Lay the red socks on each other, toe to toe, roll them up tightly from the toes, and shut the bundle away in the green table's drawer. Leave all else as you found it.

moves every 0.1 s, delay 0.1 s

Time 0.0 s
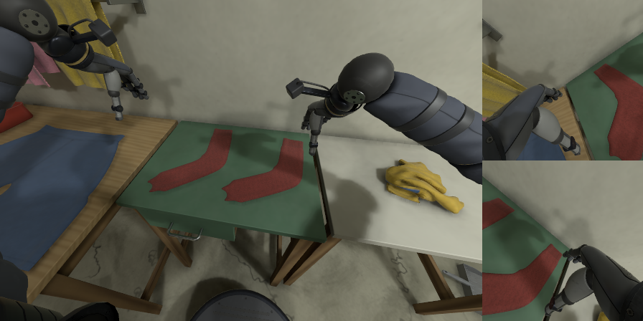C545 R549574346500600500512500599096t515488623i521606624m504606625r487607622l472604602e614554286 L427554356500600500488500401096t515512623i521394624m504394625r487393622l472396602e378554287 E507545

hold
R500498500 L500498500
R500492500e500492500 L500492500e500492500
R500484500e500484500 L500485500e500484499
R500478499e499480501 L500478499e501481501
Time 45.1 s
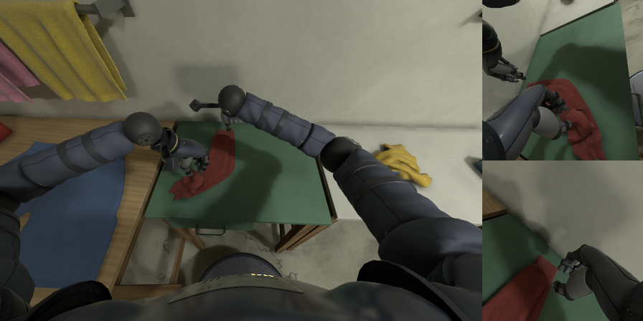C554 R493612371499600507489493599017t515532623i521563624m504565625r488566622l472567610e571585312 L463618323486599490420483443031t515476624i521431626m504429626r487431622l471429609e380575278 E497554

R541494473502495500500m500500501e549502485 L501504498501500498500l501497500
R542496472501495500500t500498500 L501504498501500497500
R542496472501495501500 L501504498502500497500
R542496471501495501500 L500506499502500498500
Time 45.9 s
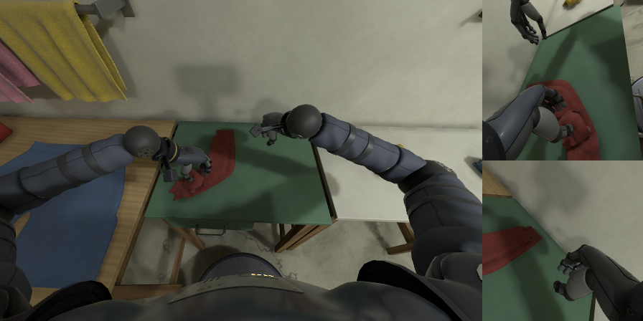C554 R530607346496599513474486596021t515529624i521565626m504565626r488565622l472567610e612583290 L464625322492599494419490442036t515479625i521427625m504428625r487427621l473425609e378578273 E497554

R518499488500498500500 L499515500
R508499495 L499512500
R502500499 L500507500t500497500i500503500m500502500r500503500l500503500
L501503500t501493499i500502500r500506500l500506500
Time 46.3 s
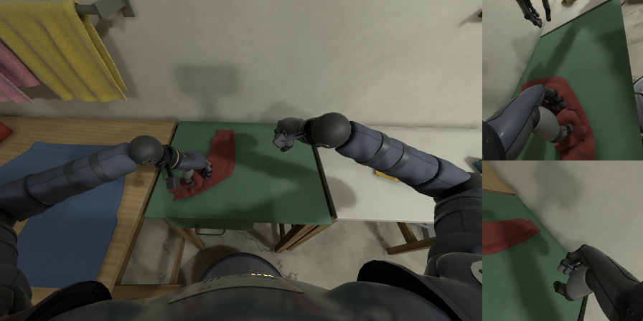C554 R535607343496599513472486595021t515529624i521565626m504565626r488565622l472567610e617581285 L464630322492600495419491442036t515479625i521427625m504428625r487427621l473425609e378580272 E497554

L501501500t500495500i500502500m500503500r500503500l500503500
L501500501500500499500t500495499i500502500m500501500r500505500l500505500
L501500501t501489497i500506499m500503499
L501500501t502482495i499510498m500505499r500504500l500504500
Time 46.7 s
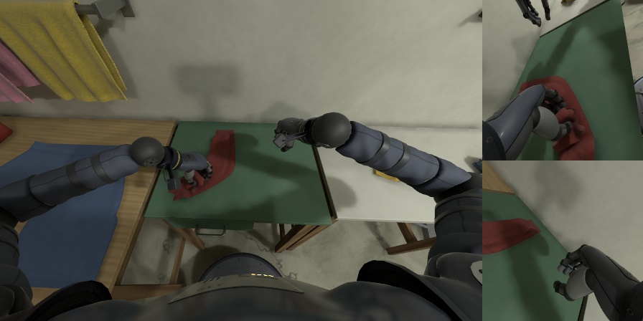C554 R535607343496599513472486595021t515529624i521565626m504565626r488565622l472567610e617581285 L464630322493600495419491442027t515473624i521430625m504430625r487432621l472430609e378580272 E497554

Lt502483495i499509498m500506499
L501500501501500500500i500507499m500505499r500503500l500502500
Lt500494498i500505499m500504499r500503500l500503500
L501500500t500495499i500505499m500503499r500504500l500504500
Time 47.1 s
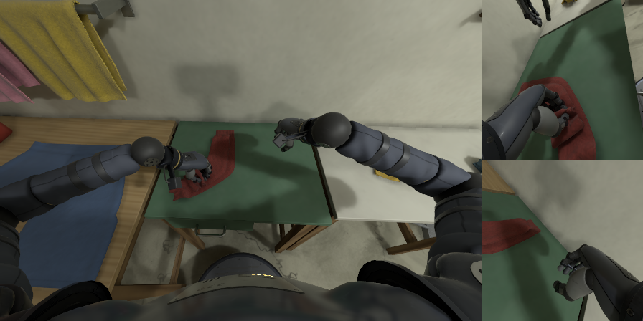C554 R535607343496599513473486595021t515529624i521565626m504565626r488565622l472567610e617581285 L465630323493600496419492442003t517456620i521439624m504437624r487436621l472434609e379581272 E497554

L502500501m500503500
Lt500495499i500505499m500503500r500503500l500503500
L501500501500500499500t500494498i500506498
L501500501i500507498m500503499r500502500l500502500
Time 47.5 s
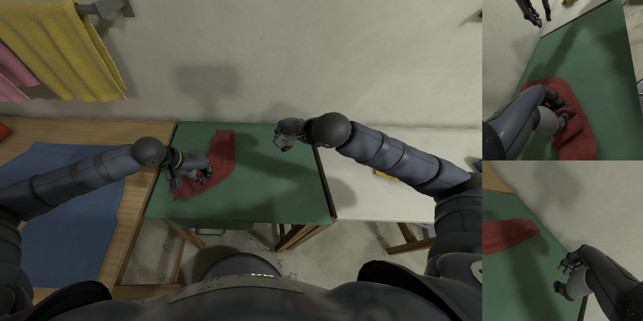C554 R535607343496599513473486595021t515529624i521565626m504565626r488565622l472567610e617581285 L466630323493600496419492442001t517456620i521440624m504439624r487440621l472438609e379581273 E497554

Lt500493497m500503499r500502500l500502500
L501499500
hold
Li500508498r500501500l500501500
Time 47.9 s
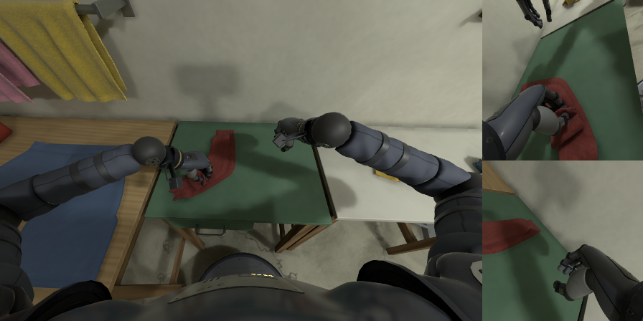C554 R535607343496599513473486595021t515529624i521565626m504565626r488565622l472567610e617581285 L466630323494600496419493442001t517456620i521440624m504440624r487442621l472440609e379581273 E497554

hold
L501498501t500492497m500503499
L501495501500500501500r500501500
L502490501499500502500l500501500
L503486501498500503500i499508497m501504499
